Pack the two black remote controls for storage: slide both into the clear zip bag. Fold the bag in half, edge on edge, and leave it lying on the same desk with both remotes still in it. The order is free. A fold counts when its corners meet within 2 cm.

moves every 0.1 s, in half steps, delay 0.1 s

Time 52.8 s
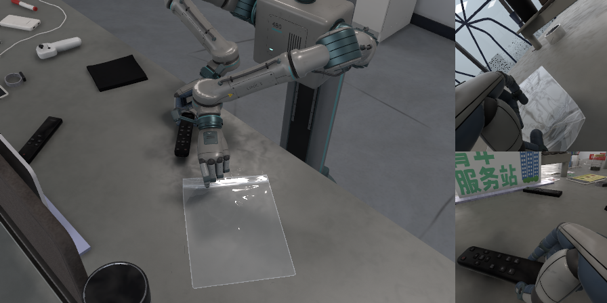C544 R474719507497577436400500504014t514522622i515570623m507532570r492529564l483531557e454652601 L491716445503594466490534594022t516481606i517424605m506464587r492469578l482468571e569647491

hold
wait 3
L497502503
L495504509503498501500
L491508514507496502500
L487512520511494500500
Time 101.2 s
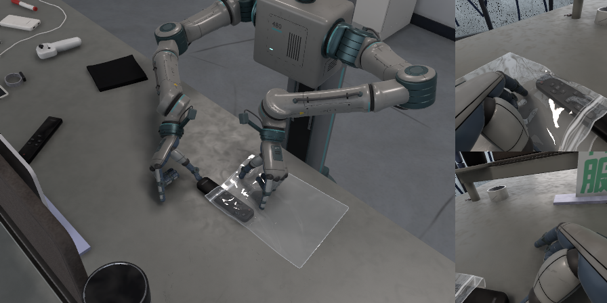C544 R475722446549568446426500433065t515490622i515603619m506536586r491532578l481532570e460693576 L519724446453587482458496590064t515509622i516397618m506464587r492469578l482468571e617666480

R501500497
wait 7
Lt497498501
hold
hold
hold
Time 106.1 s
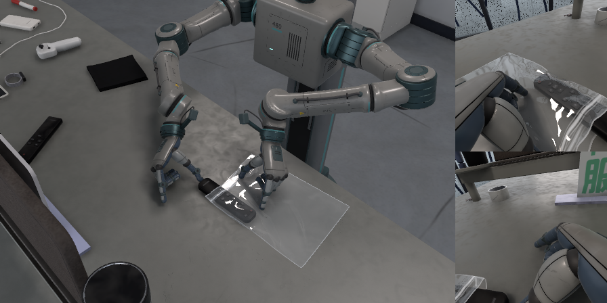C544 R475722446549568446426500433065t515490622i515603619m506536586r491532578l481532570e460693575 L520724446453587482458496591065t515510621i516396618m506464587r492469578l482468571e617666480

L500504500i500502500
L500500500i500502500
L500492500i500503501
L500482500498500501500i500500501
L496474501496498500500t500500501i500498500
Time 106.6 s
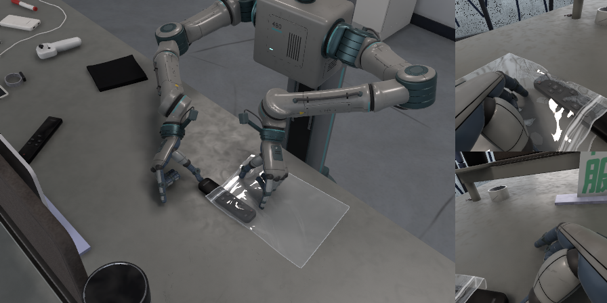C544 R475722446549568446426500433065t515490622i515603619m506536586r491532578l481532570e460693575 L520723446454587481458497590063t513510621i516400619m506464587r492469578l482468571e617665480

L491474504491492499500t502500501
L486480503487488501500e466488496
L483486505483484500500i500499500e457486495
L481490506480482499500t501500500
L479492506480482499500
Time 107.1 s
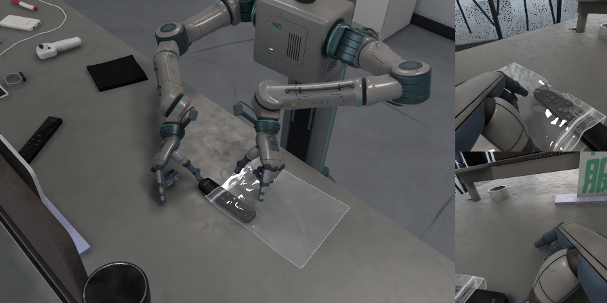C544 R475722446549568446426500433065t515490622i515603619m506536586r491532578l481532570e460693575 L517717447456584467449506586064t514509622i516397619m506464587r492469578l482468571e608661479

L479492506480482499500
L479492506481480501500
L481494506483482500500
L483500500487486499500
L486508497491490499500
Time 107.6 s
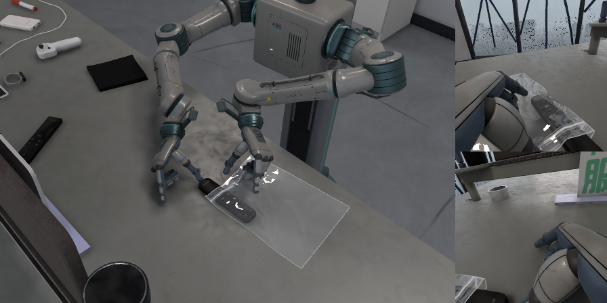C544 R475722446549568446426500433065t515490622i515603619m506536586r491532578l481532570e460693575 L511715447463576447435520573064t515510622i516397619m506464587r492469578l482468571e591655481

L491516493496496500500
L492516490
L494512491
L496508495
L497504499
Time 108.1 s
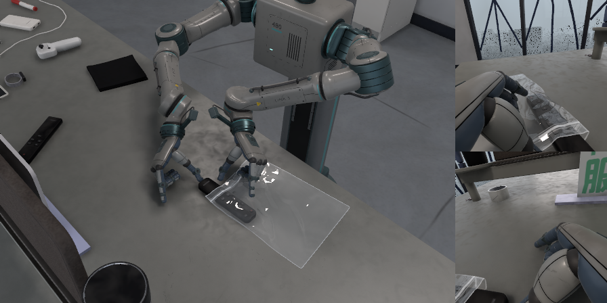C544 R475722446549568446426500433065t515490622i515603619m506536586r491532578l481532570e460693575 L509718445465575443433523571064t515509622i516397619m506464587r492469578l482468571e588657481

L500502500
hold
hold
L501500497
L502502495
L505504491
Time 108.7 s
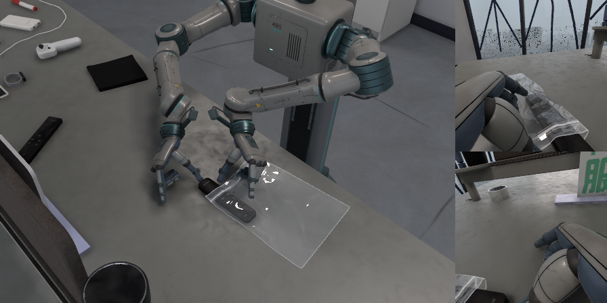C544 R475722446549568446426500433065t515490622i515603619m506536586r491532578l481532570e460693575 L509718445465575443433523571064t515509622i516397619m506464587r492469578l482468571e588657480

L508504488
L510504487
L509506490
L506508493
L503510497
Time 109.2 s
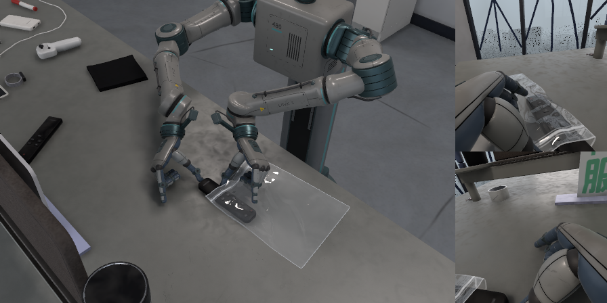C544 R475722446549568446426500433065t515490622i515603619m506536586r491532578l481532570e460693575 L511720442465574443433523571065t515510622i516397619m506464587r492469578l482468571e590658480

L501510497
L501510497
R502502495
R505502491 L499508498499498498500t496500500
R509502490
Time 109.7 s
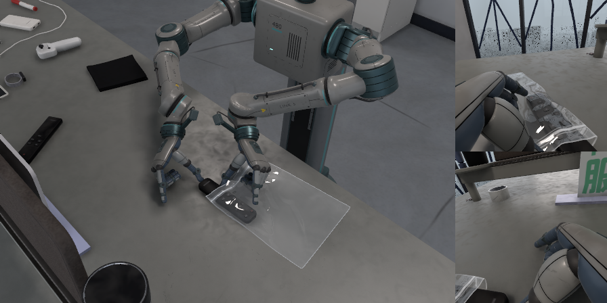C544 R476722445549568446426500433065t515490622i515603619m506536586r491532578l481532570e460693575 L512720442464574444433522571065t518510622i516397619m506464587r492469578l482468571e591659480

R513502489 Lt495500500
R514502486
R512502487 Lt494500500
R510500487
R512500487e511506489 Lt493500500
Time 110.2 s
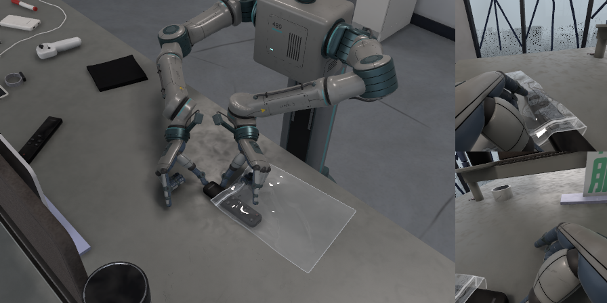C544 R479722442549568446426500433065t515490622i515603619m506536586r491532578l481532570e462693572 L511720442464574443433522571065t517510622i516397619m506464587r492469578l482468571e591659480

R508502488
R505504491
Lt493500500
Lt492500499
Lt492501499
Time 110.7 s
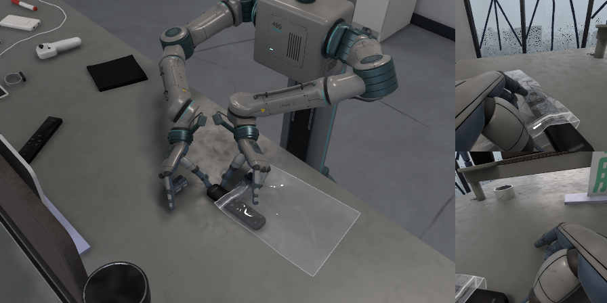C544 R480722441549568446426500433065t515490622i515603619m506536586r491532578l481532570e464694570 L511720442464574443433521571065t516510622i516397619m506464587r492469578l482468571e591659480

hold
Lt492501499
L502506499t491501499
L502502499
R500500500 L505494496
L507490495
L512492493t495499499
L515494490t501499500
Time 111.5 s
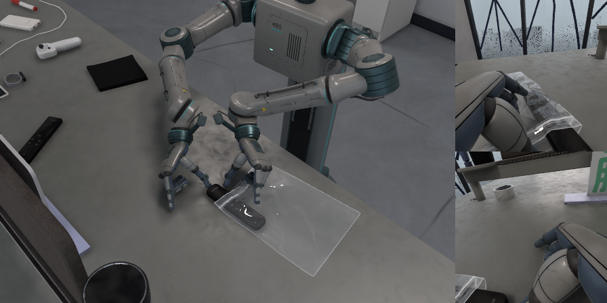C544 R480722441549568446426500433065t515490622i515603619m506536586r491532578l481532570e464693570 L513718441465575443433522571065t508510621i516397619m506464587r492469578l482468571e592658480

L518496486t506500501
L519498484
L518500486t505500501
L515502488e517510495
L512502491
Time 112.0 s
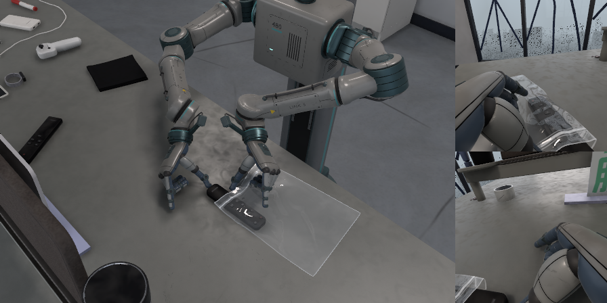C544 R480722441549568446426500433065t515490622i515603619m506536586r491532578l481532570e464693570 L518718437465575443433523571065t515510622i516397619m506464587r492469578l482468571e598659479

L510502492
L508502493
L506502493
L505506496
L504510499
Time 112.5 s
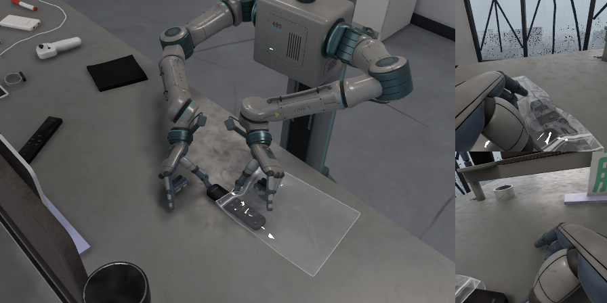C544 R480722441549568446426500433065t515490622i515603619m506536586r491532578l481532570e464693570 L520718435465575443433523571065t515510622i516397619m506464587r492469578l482468571e600659479

L502510499
L502508499
Lt499500499
hold
hold
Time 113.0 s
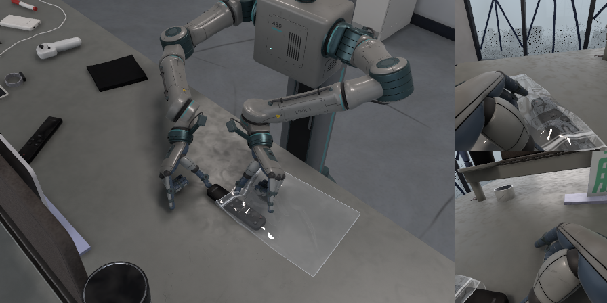C544 R480722441549568446426500433065t515490622i515603619m506536586r491532578l481532570e464693570 L520720435465575443433522571066t517511622i516397619m506464587r492469578l482468571e600660479

Lt497499500
Lt496499500
R501500497
R502500495 L499504498
R506502493 Lt495499500
R508502493
R510502492
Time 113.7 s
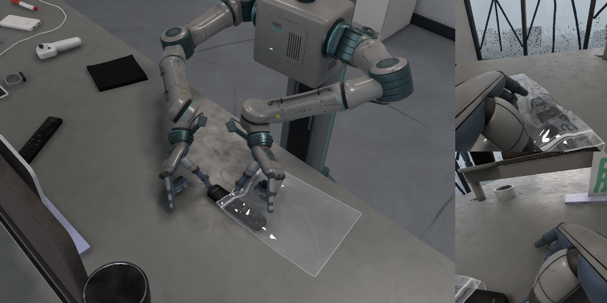C544 R481722440549568446426500433065t515490622i515603619m506536586r491532578l481532570e464693569 L520720435465574443433522571065t517510622i516397619m506464587r492469578l482468571e600660479

R509500490 Lt495498500
R509500490
R507500491
R506502493 Lt494498501
R505502496
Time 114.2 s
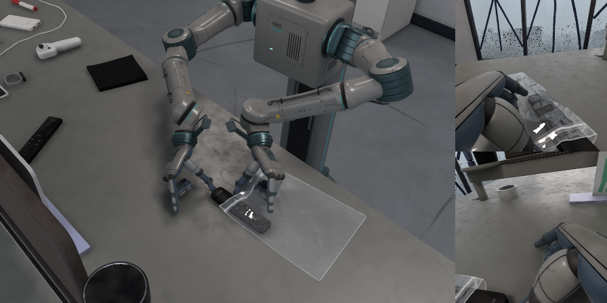C544 R484722438549568446426500433065t515490622i515603619m506536586r491532578l481532570e467693567 L520720435465574443433522571065t516510622i516397619m506464587r492469578l482468571e600660479

hold
hold
hold
L498502501t494499499
L496498501t493499499
R499500498 L495490504
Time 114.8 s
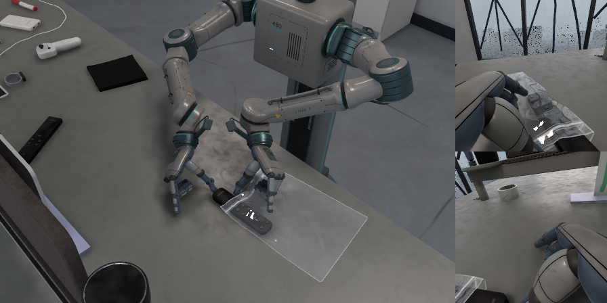C544 R484722437549568446426500433065t515490622i515603619m506536586r491532578l481532570e467693567 L520719435465575443433522571064t514509622i516397619m506464587r492469578l482468571e600660479

L495484504
L497478503t501501500
L503478501504496499500t505501500
L508486499510492498500
L512492497514488499500
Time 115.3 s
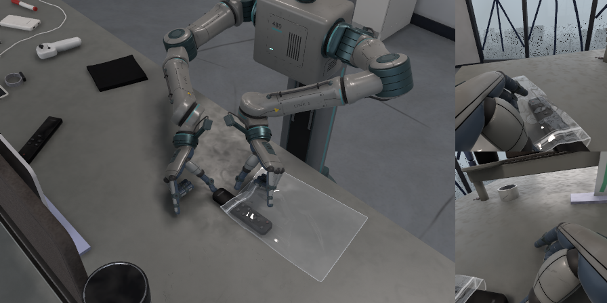C544 R484722437549568446426500433065t515490622i515603619m506536586r491532578l481532570e467693566 L520715436467577445431521569064t513510622i516397619m506464587r492469578l482468571e600657480

L517500495517486500500
L519504494519484499500t501500500
L519506494521484498500
L519506494521484498500
L519506494521484498500
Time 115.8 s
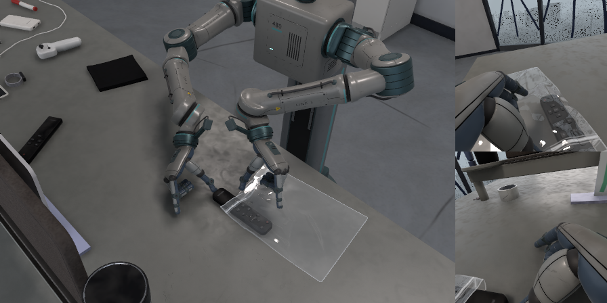C544 R484722437549568446426500433065t515490622i515603619m506536586r491532578l481532570e467693566 L525716435476586455422510561064t515510622i516397619m506464587r492469578l482468571e600657480

L517508495519484499500
L514512497514488499500
L510516498510492498500
L506518498
L502518499502498499500
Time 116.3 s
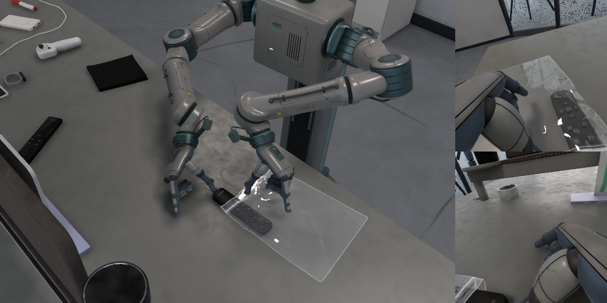C544 R484722437549568446426500433065t515490622i515603619m506536586r491532578l481532570e467693566 L529720435481591463416504554064t515510622i516397619m506464587r492469578l482468571e600658479

L502518499
L500516500
L500512500
L500508500
hold
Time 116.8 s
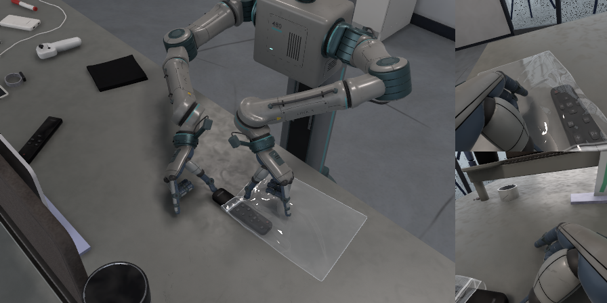C544 R484722437549568446426500433065t515490622i515603619m506536586r491532578l481532570e467693566 L529722435480591464416503554065t516510622i516397619m506464587r492469578l482468571e599660479

Lt498500500
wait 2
R501502497 Lt497500500
R505502496
R508502493
R509500490
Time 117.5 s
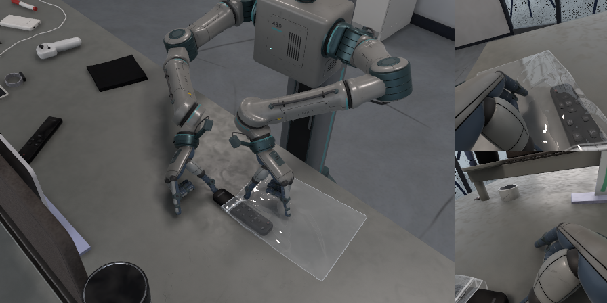C544 R485722437549568446426500433065t515490622i515603619m506536586r491532578l481532570e468693566 L529723435480591464416503554065t516510622i516397619m506464587r492469578l482468571e600660479

R511500489 Lt496499500
R511500489
R510500487
R510500487
R507502491
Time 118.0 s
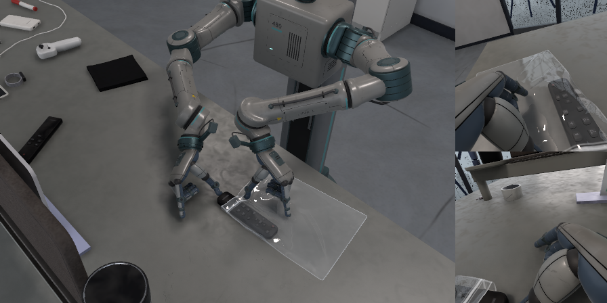C544 R488722434549568446426500433065t515490622i515603619m506536586r491532578l481532570e471692563 L529722435480591464416503554065t516510622i516397619m506464587r492469578l482468571e600660479

R504500494 Lt496499501
R503500497 Lt495499501
hold
hold
R501502497 Lt495498499
R504502494
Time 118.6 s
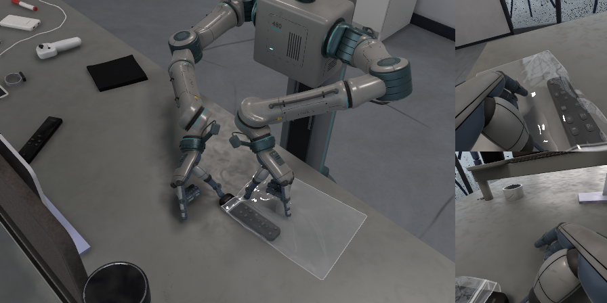C544 R489722433549568446426500433065t515490622i515603619m506536586r491532578l481532570e471692562 L529722435480591464416503554065t516510623i516397619m506464587r492469578l482468571e600660479

R506500489
R509500486
R512500487
R512500487
R509500486 Lt495498500
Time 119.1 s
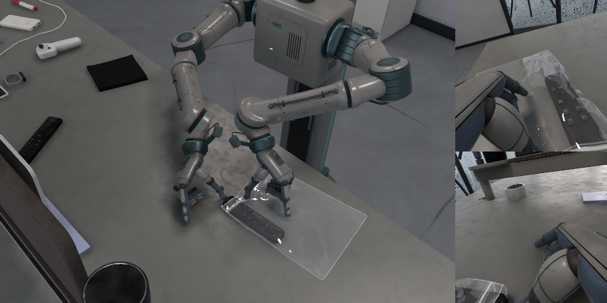C544 R491722430549568446426500433065t515490622i515603619m506536586r491532578l481532570e475692559 L529722435480591464416503554065t515510622i516397619m506464587r492469578l482468571e600660479

R512500487
R510500487
R513500489
R511502489
R513502489 Lt494498500
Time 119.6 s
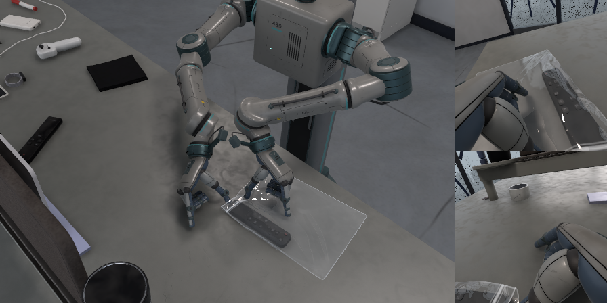C544 R494722427549568446426500433065t515490622i515603619m506536586r491532578l481532570e479691556 L529722435480591464416503554065t515510622i516397619m506464587r492469578l482468571e600660479

R513502489
R513500489
R509500490
R508500493
hold
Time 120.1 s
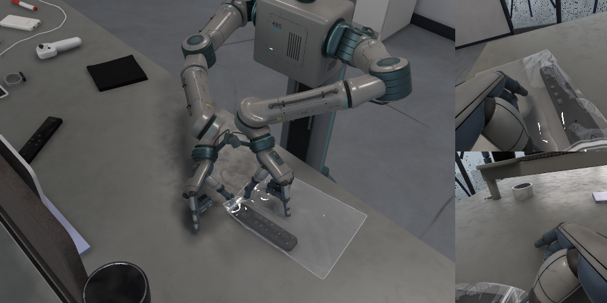C544 R497722424549568446426500433065t515490622i515603619m506536586r491532578l481532570e483691554 L529722434480591464416503554065t515510622i516397619m506464587r492469578l482468571e600660479

R502502499500500500500
hold
R499500498
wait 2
Lt496498500
R498502501
R493502505e494508502
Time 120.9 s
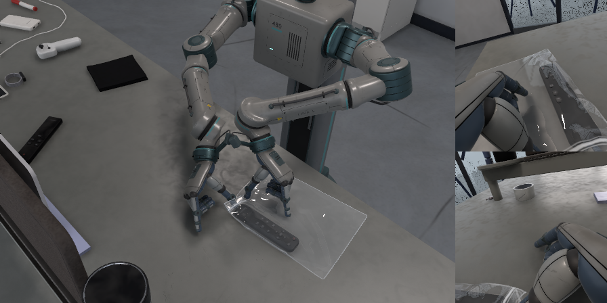C544 R497722424550568446426500433065t515490622i515603619m506536586r491532578l481532570e483691554 L529722434480591464416502554065t514510622i516397619m506464587r492469578l482468571e600660479

R487500510
R474496517
R464490523
R451480528
R443468531
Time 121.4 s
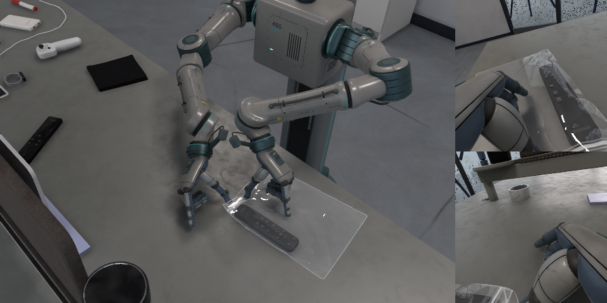C544 R491720428549568446426500433065t515490622i515603619m506536586r491532578l481532570e475691559 L529722435480591464416503554065t515510622i516397619m506464587r492469578l482468571e600660479

R434458535500502500500
R429456539502506499500t500506500i500495502 L503508501t497498501
R425464545504514499500t500512500i500489503e457484543 L503508503499504496500
R420476553504520500500t500512500i500489503e455488550 L506508504499508496500
R418486560505524502500t500510500i500490502e456488556 L511506506501510497500
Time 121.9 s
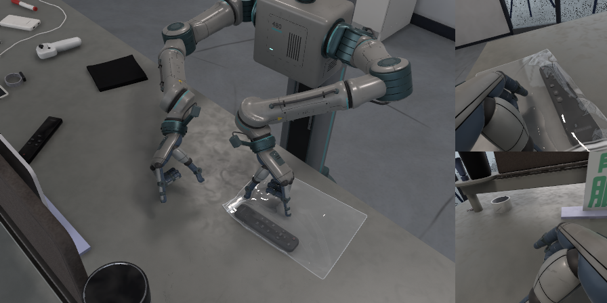C544 R472710439545569443421501439053t515498622i516596621m506536586r491532578l481532570e462686570 L529723435479591464417503555065t517510622i516397619m506464587r492469578l482468571e601660479

R417492567505528502500t500508500i500493501m500499499r500499498l501500500e457488560 L514506507501514497500t494497500
R418496569504530500500t500503500i500498500m500500501r500500499l501500501e462486556 L514506509499516496500t494497500
R415498568504532500500t500502500i500496501m500500501e468490556 L517506510499518496500t494497500
R415498568507532502500i500501500 L514506509499518496500
R419498567507530502500 L514506507499516498500t493497500
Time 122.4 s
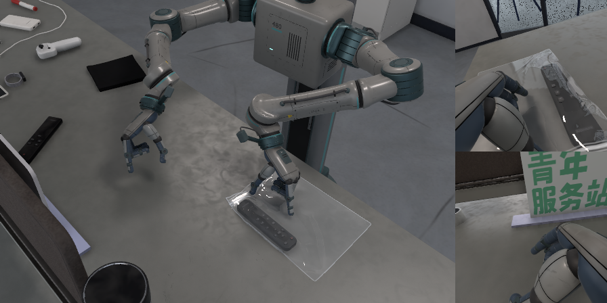C544 R448708458527571436407502463041t515506622i516588622m506536587r491532578l482532570e453683586 L533723437475591467425503566065t516510622i516397619m506464587r492469578l482468571e610661480

R417496567505530502500 L511502506499512498500
R415498568507532502500t500499500 L509498507499510496500
R417496567506532500500e488492539 L504488505t495497500
R417496567504530500500 L503478501499504498500
R417496567505530502500 L495470504500502496500t502500500
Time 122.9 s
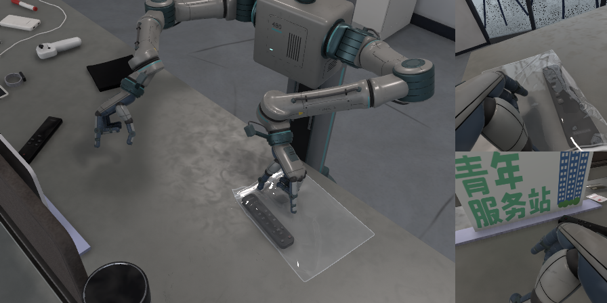C544 R425707476507575434400502491042t515506622i516589622m506536587r491532578l482532571e448680598 L535721439473591469431504572063t510508622i516397619m506464587r492469578l482468571e615661481

R417496567507530502500 L487466511500502494500t505496500i500505502
R418496565504530500500 L478472520499504487500t505490500i500511503
R416500564504530500500e496498523 L468476528498504484500t503489500e451472500
R418504558505524502500 L459482533498504479500t501491497i499510500
R421510551504518500500 L455488537499506477500t500490490i499511491
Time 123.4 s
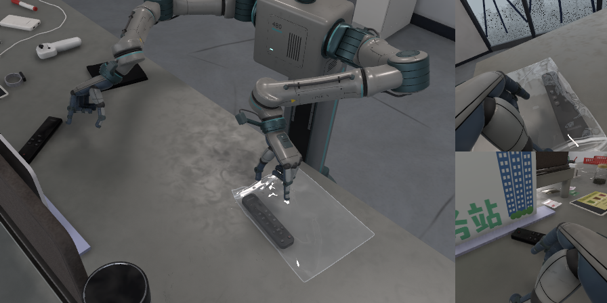C544 R402706494489578438402501519042t515506622i516589622m506536587r491532578l482532571e447678606 L530713444481593469434511574048t515498622i516407621m506464587r492469578l482468570e605653481

R421514540503512501500 L458490536499506477500t501490487i501513484
R425518532 L465490531499504481500t501489487i501511485
R433520527 L477492522499504486500t501495493i501503493
R446516521 L485496512499502492500t500495496i500503497
R461512515 L493500505500500496500t500497499
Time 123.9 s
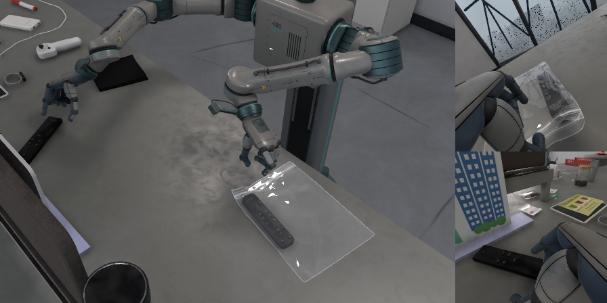C544 R382710504485579440403500525042t515506622i516589622m506536587r491532578l482532571e447679607 L521711452497595468440524577026t516484607i516421606m506464587r492469578l482468571e590647485

R476508510 Lt500490498i501509497m500501497r500501497l501500498
R489504504 L500500500t501495499i501503499m500500499r500500499l501500500
R496500501 Lt500501500i500499500m500500501l500500501
hold
hold
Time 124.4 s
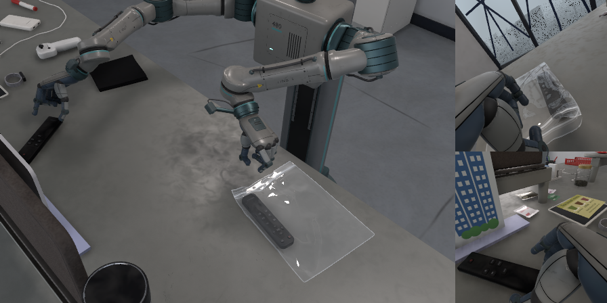C544 R377712506484579440403500525042t515506622i516589622m506536587r491532578l482532571e447680607 L520711452498595469440524577017t517477605i517426605m506464586r492469577l482468570e589647485

Lt500501500
hold
hold
R502500499
hold
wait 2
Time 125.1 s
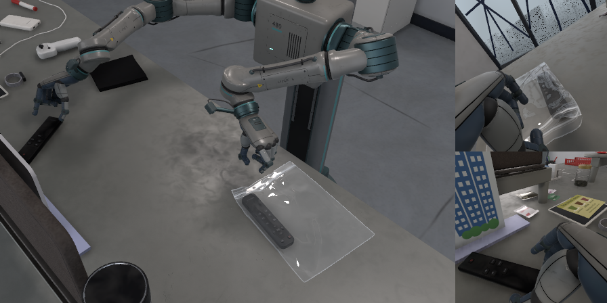C544 R377712506484579440403500525042t515506622i516589622m506536587r491532578l482532571e447680607 L520711452498595469440524577022t516480606i517423605m506464587r492469578l482468571e589647485

R499504496t500502500i500497501m500500499 L503504501501504502500
R495508493t500509500i500490501m500499497r500499497l501500498 L504508505499508503500
R494516490t500503500i500496501m500500499r500500499l500501500 L507512506498512505500
R490524487t500499500i500502500m500500501e503516481 L510518509496516506500e518506497
R490528485r500500501e504520477 L514524509495524509500e549524487
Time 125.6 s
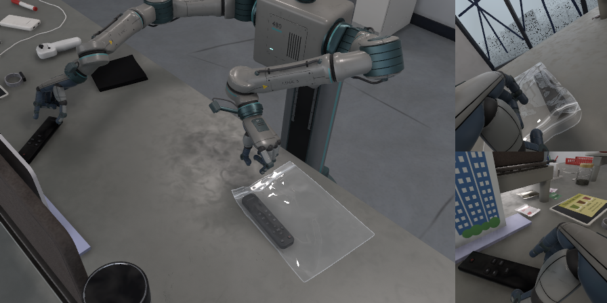C544 R376715503485579440403500525035t515510622i516584623m506536586r491532577l482532570e447682604 L522713453492594467447524581022t516480606i517423605m506464587r492469578l482468571e594648484

R490530485 L518528512494528511500e562536484
R492526486 L520530512494528511500
R496524491 L519528514495528509500
R496520495 L516524513495524509500
R499514496 L513520510497520508500
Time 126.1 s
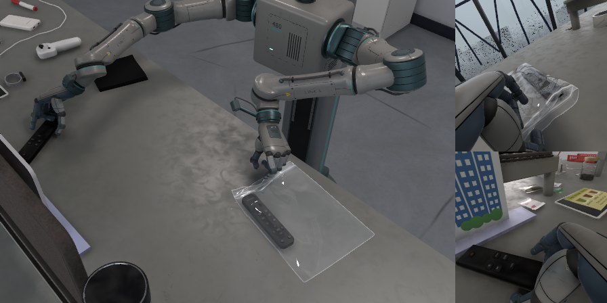C544 R374722500485579440403500525040t515507622i516588623m506536587r491531578l482533570e448685599 L526720457476591467467524591022t516480606i517423605m506464587r492469578l482468571e610656481

R499510498 L509514505498514505500
R500510500 L506510504499510503500
L501506504
Rl501500501
Rr500500499
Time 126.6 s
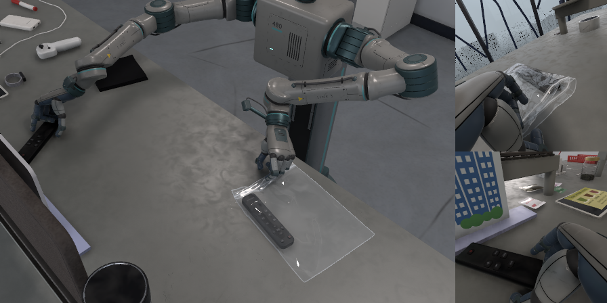C544 R374722500484579441403499525040t515507622i516588623m506536587r491531578l482532570e448685599 L527723458471590468473524593022t516480606i517423605m506464587r492469578l482468571e615659481

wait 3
L497500497
Rl501500501
hold
hold
R497506499 L499502498
R497502499t499504500i499496501l500500501
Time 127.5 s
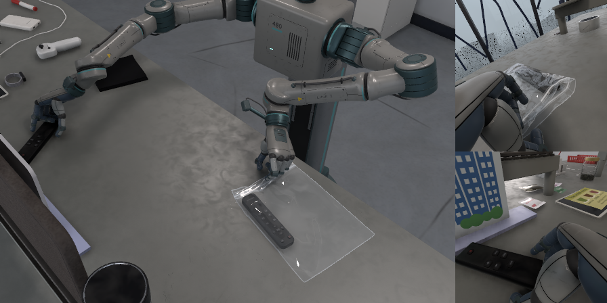C544 R374722500484579441403500525040t515507622i516588623m506536587r491531578l482532571e448685599 L527723458471590468473525593022t516480606i517423605m506464587r492469578l482468571e615659481

hold
R500502500t500503500i500494501
Rt500502500i500495500l501501500
hold
Rt500501500
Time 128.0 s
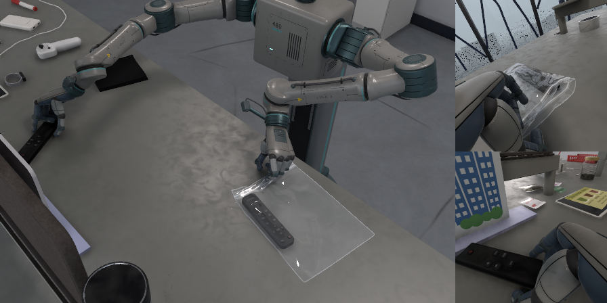C544 R374722500484579440403500525032t515511622i515580623m506536587r491531578l482532570e448685599 L527723458471590468473524593022t516480606i517423605m506464587r492469578l482468571e615659481

Rt500502500i499495500
Rt501503500i500494500
Rt500504500
Rt500504500i500501500
Rt500504500
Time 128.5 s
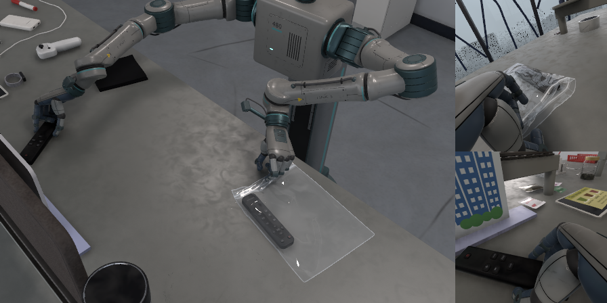C544 R374722500484579440403500525025t515516622i515576623m506536587r491531578l482532570e448685599 L527723458471590468473524593022t516480606i517423605m506464587r492469578l482468571e615659481

hold
Rt500503500
Rt500501499i500497500
Rt501513497i502485499m500499497r500499497l501499498
Rt502525493i503472495m500498496r500499496l501499496
